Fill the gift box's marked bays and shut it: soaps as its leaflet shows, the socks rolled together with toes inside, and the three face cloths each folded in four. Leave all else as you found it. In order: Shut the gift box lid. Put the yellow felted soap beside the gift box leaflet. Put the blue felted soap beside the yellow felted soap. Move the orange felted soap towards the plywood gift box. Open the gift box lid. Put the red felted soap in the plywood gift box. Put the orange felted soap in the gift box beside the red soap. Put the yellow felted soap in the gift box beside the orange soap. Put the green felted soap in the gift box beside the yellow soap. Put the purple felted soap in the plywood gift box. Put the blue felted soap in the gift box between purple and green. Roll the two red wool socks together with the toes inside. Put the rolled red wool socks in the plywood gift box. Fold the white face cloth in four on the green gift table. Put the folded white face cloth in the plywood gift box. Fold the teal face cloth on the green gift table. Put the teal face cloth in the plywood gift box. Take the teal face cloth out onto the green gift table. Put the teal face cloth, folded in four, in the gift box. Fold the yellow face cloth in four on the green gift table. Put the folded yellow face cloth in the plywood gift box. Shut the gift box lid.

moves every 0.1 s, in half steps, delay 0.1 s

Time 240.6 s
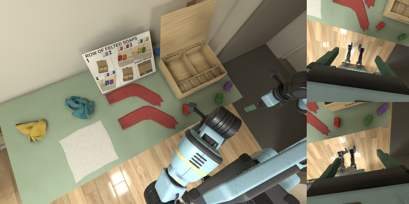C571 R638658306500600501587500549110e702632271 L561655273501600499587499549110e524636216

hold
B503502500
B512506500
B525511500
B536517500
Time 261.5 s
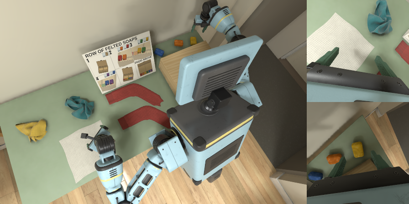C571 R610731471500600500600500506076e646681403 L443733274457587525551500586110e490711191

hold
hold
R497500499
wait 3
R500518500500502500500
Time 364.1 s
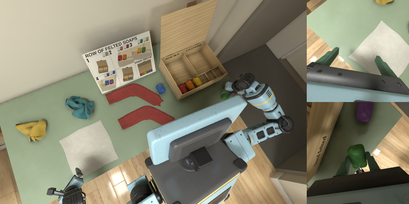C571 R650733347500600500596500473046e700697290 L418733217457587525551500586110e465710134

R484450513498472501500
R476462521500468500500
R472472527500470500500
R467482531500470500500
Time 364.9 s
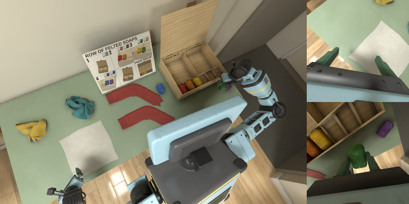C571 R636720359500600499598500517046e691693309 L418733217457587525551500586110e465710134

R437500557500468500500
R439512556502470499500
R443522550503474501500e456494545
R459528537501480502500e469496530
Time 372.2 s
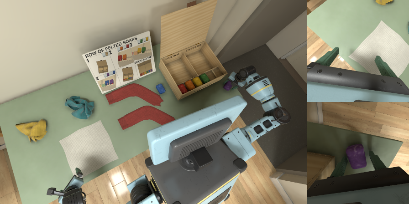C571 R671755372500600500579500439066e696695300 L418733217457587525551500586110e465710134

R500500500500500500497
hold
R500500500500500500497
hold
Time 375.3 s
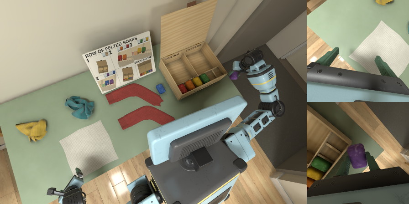C571 R659719377512599506599488488046e690693311 L418733217457587525551500586110e465710134

R462500523500470485500
R461498525500470485500
R461498525500470485500
R463498526499468483500
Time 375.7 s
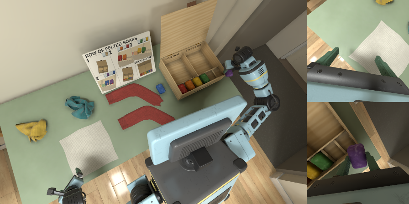C571 R652719382521597509597478508046e684692319 L418733217457587525551500586110e465710134

R469498524499468483500
R474498520500470485500
R479502517500470485500e485494515
R487520514501476487500e493498509
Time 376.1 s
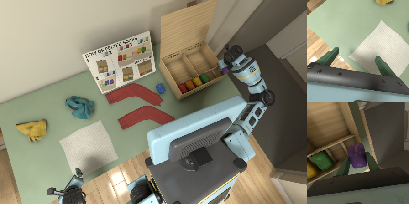C571 R645718387530594514589467531046e677692325 L418733217457587525551500586110e465710134

R495540509502484488500e499506503
R500546504503490492500e505512496
R503540501503496497500e507508495
R502526499
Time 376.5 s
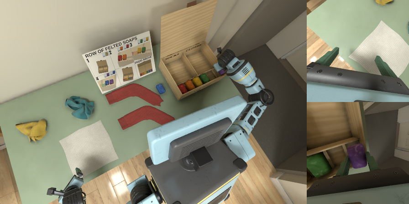C571 R643726390537591520580458543046e677693326 L418733217457587525551500586110e465710134

hold
R500500500
hold
R500500500
R500510500
R500520500
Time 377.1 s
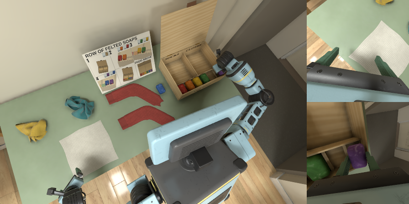C571 R644729390537591520580458542046e677693326 L418733217457587525551500586110e465710134

R501524497
R501520497
R500512500
hold
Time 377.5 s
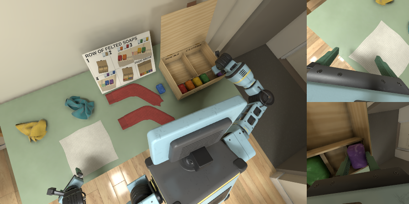C571 R644733390537591520580458542046e678694325 L418733217457587525551500586110e465710134

hold
hold
R499500498499500498515
hold
hold
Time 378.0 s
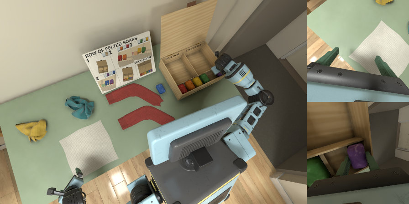C571 R644734390537591520580458542048e678695325 L418733217457587525551500586110e465710134

hold
hold
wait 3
R497490499
R492482497
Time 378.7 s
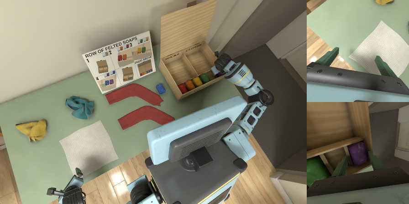C571 R644734389538590520580457543061e678695325 L418733217457587525551500586110e465710134

R490476496
R489470494
R488468492
R488468492
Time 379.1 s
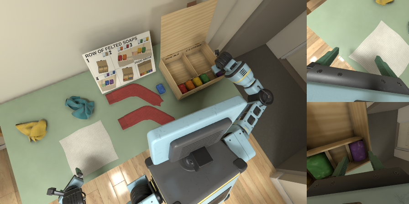C571 R641729389538590520580457543061e677694326 L418733217457587525551500586110e465710134

R490476496
R493484499
R497492499
hold
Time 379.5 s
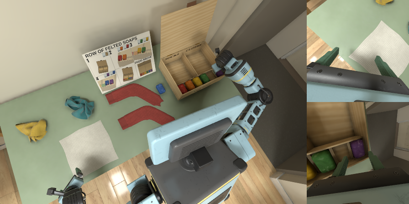C571 R639723387538590520580457543061e675693327 L418733217457587525551500586110e465710134

hold
R475494493496500506505
R449488482493500514500
R426486475491498519500e477490518
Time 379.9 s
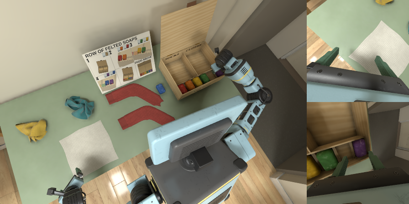C571 R635722386534592518581461543066e674692328 L418733217457587525551500586110e465710134

R411486470487498521500e469488524
R404490469488498518500e461490527
R403498469491500515500e459484526 Le500502500
R405500470494500511500e457476522
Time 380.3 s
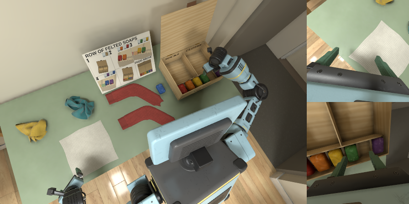C571 R616720380521597512585476547066e667690333 L418733217457587525551500586110e465710134

R406500472494500511500e455476521
R406502472494500511500e449486524
R406504472495500509500e447490522
R406502472496500510500
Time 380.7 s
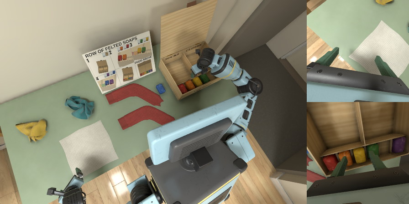C571 R595720374513599507587485548066e657686339 L418733217457587525551500586110e465710134

R406502472494500511500
R405504470493500509500
R406504472495500509500
R406504472496500510500
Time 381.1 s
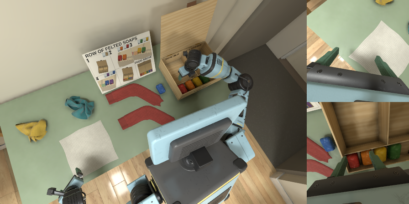C571 R573721368506600503587493548066e643685344 L418733217457587525551500586110e465711134

R406504472496500510500e437498509
R405506475e427494507
R410512477499500503500e422496505
R422532481e434508502
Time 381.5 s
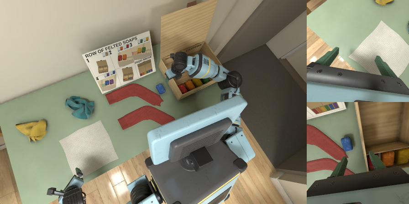C571 R552722363500600500587500548066e628684347 L418733217457587525551500586110e465710134

R442550485
R469552493
R490542498
R500524500
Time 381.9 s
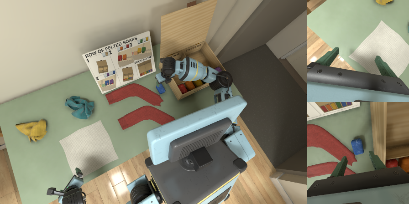C571 R541732360500600500588500548066e617688347 L418733217457587525551500586110e465710134

hold
hold
R500500500
R500502500
R500516500
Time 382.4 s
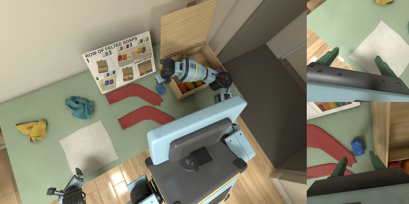C571 R541734360500600500588500548066e617689347 L418733217457587525551500586110e465711134

R502532499
R502548499
R500558500
R501562497e504524500
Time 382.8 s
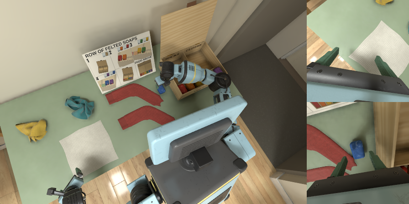C571 R542740360500600500588500548066e617693348 L418733217457587525551500586110e465711134

R502558499
R500546500
R500532500
R499514498
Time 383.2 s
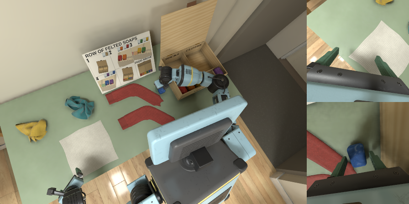C571 R542753360500600500588500548066e618698348 L418733217457587525551500586110e465710134

hold
R500500500
hold
R501500502500500500497
hold
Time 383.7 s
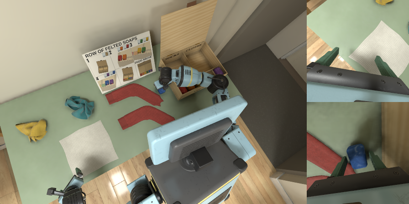C571 R542754360500600500588500548065e618699347 L418733217457587525551500586110e465710134

R500500500500500500497
hold
R500500500500500500497
hold
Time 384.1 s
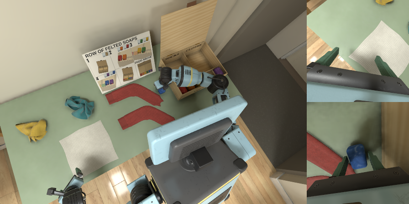C571 R542754360500600500588500548060e618699347 L418733217457587525551500586110e465710134

R500500500500500500497
hold
R500500500500500500497
hold
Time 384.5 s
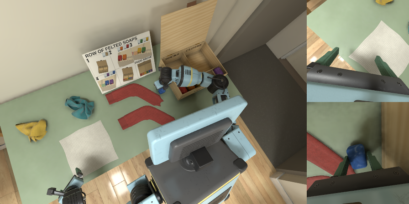C571 R542754360500600500588500548051e618699347 L418733217457587525551500586110e465710134

R500500500500500500497
hold
R500500500500500500497
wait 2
R500500500500500500497
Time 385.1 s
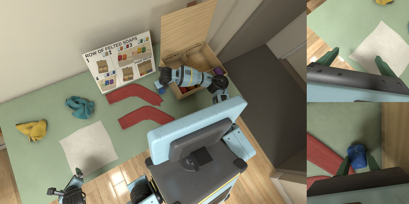C571 R542754360500600500588500548046e618699347 L418733217457587525551500586110e465710134

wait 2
R500474500
R500446500
R498422501
R501408502e497450499
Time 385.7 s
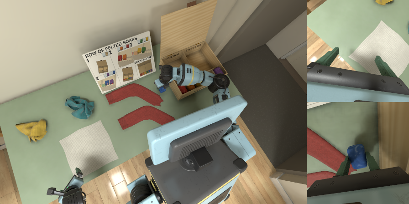C571 R542749360500600500588500548046e618697348 L418733217457587525551500586110e465710134

R510406504499500498500
R527414508
R552432515
R575450523
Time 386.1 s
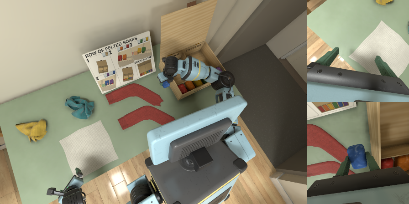C571 R546727361500600500587500548046e619687347 L418733217457587525551500586110e465710134

R589470526
R593482526e582496489
R593490526e581500487
R593494526e577502483
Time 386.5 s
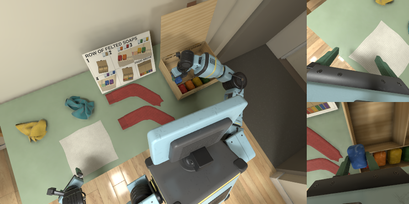C571 R566721367500600500588500548046e635685346 L418733217457587526551500586110e465710134

R594498528
R594496528
R594496528
R593498526
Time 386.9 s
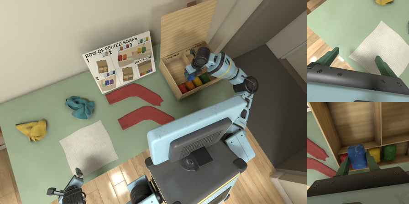C571 R587720372500600500588500548046e652686341 L418733217457587526551500586110e465711134

R593498526500498500500
R594498528
R594500528e551504468
R593504526500502500500e548502469
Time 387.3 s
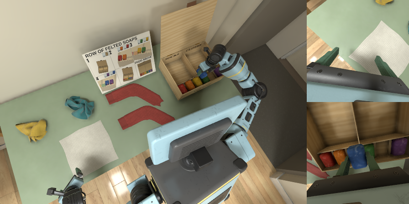C571 R608720378500600500587500549046e665689335 L418733217457587526551500586110e465710134

R591516525e543506469
R586528524499504498500
R566528518
R544520512500502500500
